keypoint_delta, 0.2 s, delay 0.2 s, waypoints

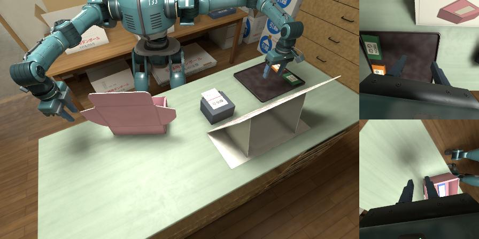R -433 504 423, 1 99 11, 0 -11 99, 30. L 413 584 697, -1 100 0, -97 -1 -24, 63. Base. Camera 695, -5 80 60, 100 6 0

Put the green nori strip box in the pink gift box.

R501500500499500500499500500 L584515529508499491494499507 B500501500
